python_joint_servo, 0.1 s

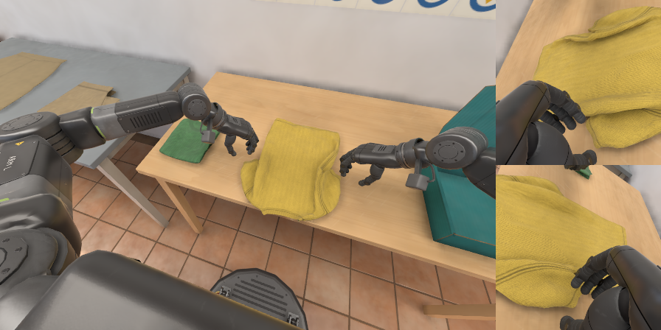R joints 72 54 -76 104 90 -55 -20, 468 -161 96, 0 1 -100, 43 90 1, 36, tips 15 22 124, 21 72 126, 4 72 125, -13 73 121, -28 75 109. L joints 71 57 -76 107 85 -53 -13, 463 178 93, 0 0 -100, -52 85 0, 35, tips 15 -22 124, 21 -72 125, 4 -72 125, -13 -73 122, -28 -74 109. Torso joints 286. Base. Head 18 51. Camera 86 24 567, 56 20 -80, 32 -95 -1
right.servo_j([1.253, 0.940, -1.324, 1.811, 1.565, -0.951, -0.348])
right.gripper.move(0.036)
right.move_thumb(0.015, 0.022, 0.124)
right.move_index(0.021, 0.072, 0.126)
right.move_middle(0.004, 0.072, 0.125)
right.move_ring(-0.013, 0.073, 0.121)
right.move_little(-0.028, 0.075, 0.109)
left.servo_j([1.232, 1.000, -1.319, 1.869, 1.486, -0.923, -0.223])
left.gripper.move(0.035)
left.move_thumb(0.015, -0.022, 0.124)
left.move_index(0.021, -0.072, 0.125)
left.move_middle(0.004, -0.072, 0.125)
left.move_ring(-0.013, -0.073, 0.122)
left.move_little(-0.028, -0.074, 0.109)
torso.move(0.286)
base.move(0.000, 0.000, 0.000)
head.move(0.322, 0.888)

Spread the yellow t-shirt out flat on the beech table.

right.servo_j([1.228, 0.874, -1.320, 1.705, 1.646, -0.980, -0.554])
right.move_thumb(0.015, 0.022, 0.125)
right.move_middle(0.004, 0.073, 0.125)
right.move_ring(-0.013, 0.072, 0.121)
right.move_little(-0.028, 0.074, 0.109)
left.servo_j([1.206, 0.958, -1.321, 1.792, 1.552, -0.922, -0.383])
